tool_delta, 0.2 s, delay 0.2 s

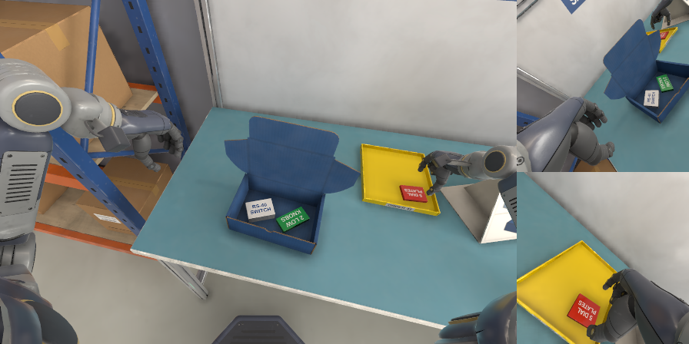R 497 548 403, 0 100 0, 13 0 99, 48, tips 15 4 124, 15 90 126, 6 44 74, -10 40 66, -21 39 60. L -197 365 323, 0 100 0, -57 0 -82, 36, tips 15 -21 124, 21 -73 125, 4 -72 125, -13 -73 121, -27 -74 109. Base. Head 0 52. Camera 1534, 0 79 62, 100 0 0

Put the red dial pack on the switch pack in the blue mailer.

R501499527500501500499i500500500m500500500r500500500l500500500 L500500500500500500501t500500500i500500500m500500500r500500500l500500500 B500500500
